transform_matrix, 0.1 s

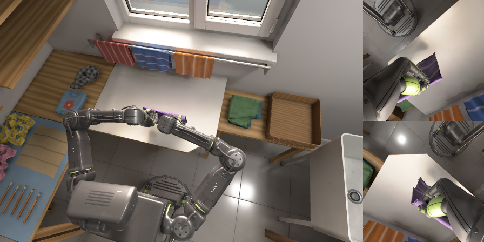R 493 -88 1036, 86 0 -51, -51 2 -86, 0, tips 13 37 125, 20 51 126, 3 49 125, -13 47 122, -28 49 109. L 490 78 1054, 86 0 -51, 51 -1 86, 0, tips 13 -41 124, 22 -49 125, 2 -48 126, -13 -47 122, -28 -49 109. Base. Camera 148 -242 1887, 36 16 -92, 25 -97 -7
right matrix: -0.006 -0.508 0.861 0.493 -1.000 0.016 0.003 -0.088 -0.015 -0.861 -0.508 1.036; gripper: 0.000; thumb: 0.013 0.037 0.125; index: 0.020 0.051 0.126; middle: 0.003 0.049 0.125; ring: -0.013 0.047 0.122; little: -0.028 0.049 0.109
left matrix: 0.000 0.509 0.861 0.490 1.000 -0.005 0.003 0.078 0.006 0.861 -0.509 1.054; gripper: 0.000; thumb: 0.013 -0.041 0.124; index: 0.022 -0.049 0.125; middle: 0.002 -0.048 0.126; ring: -0.013 -0.047 0.122; little: -0.028 -0.049 0.109
base: 0.000 0.000 0.000

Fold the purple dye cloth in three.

right matrix: -0.005 -0.471 0.882 0.509 -1.000 0.014 0.002 -0.088 -0.013 -0.882 -0.471 1.049; thumb: 0.019 0.067 0.112; index: 0.019 0.034 0.118; middle: 0.005 0.042 0.122
left matrix: 0.000 0.471 0.882 0.506 1.000 -0.003 0.002 0.078 0.004 0.882 -0.471 1.067; thumb: 0.019 -0.067 0.112; index: 0.019 -0.034 0.118; middle: 0.005 -0.040 0.122
